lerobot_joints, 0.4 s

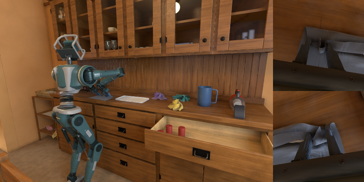R joints 93 21 -118 122 -142 80 115, 440 -53 210, 64 0 -76, 0 -100 0, 32. L joints 77 42 -103 129 28 -83 -83, 437 129 207, 64 0 -77, 1 -100 0, 34. Torso joints 437. Base. Camera -770 -1289 599, 80 56 -20, 57 -82 -3
{"right_j1.pos": 93.2, "right_j2.pos": 20.9, "right_j3.pos": -117.5, "right_j4.pos": 121.6, "right_j5.pos": -141.7, "right_j6.pos": 79.5, "right_j7.pos": 114.6, "right_grip.pos": 29, "left_j1.pos": 77.0, "left_j2.pos": 42.0, "left_j3.pos": -103.2, "left_j4.pos": 129.2, "left_j5.pos": 27.9, "left_j6.pos": -82.5, "left_j7.pos": -82.5, "left_grip.pos": 31, "t1.pos": 437.0, "forward.pos": 0.0, "left.pos": 0.0, "turn_left.pos": 0.0}

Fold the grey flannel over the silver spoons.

{"right_j1.pos": 93.9, "right_j2.pos": 22.2, "right_j3.pos": -118.9, "right_j4.pos": 122.4, "right_j5.pos": -142.3, "right_j6.pos": 78.3, "right_j7.pos": 114.9, "right_grip.pos": 36, "left_j1.pos": 76.9, "left_j2.pos": 43.4, "left_j3.pos": -103.6, "left_j4.pos": 129.4, "left_j5.pos": 27.4, "left_j6.pos": -81.5, "left_j7.pos": -83.0, "left_grip.pos": 38, "t1.pos": 439.2, "forward.pos": -0.1, "left.pos": -0.2, "turn_left.pos": 0.0}
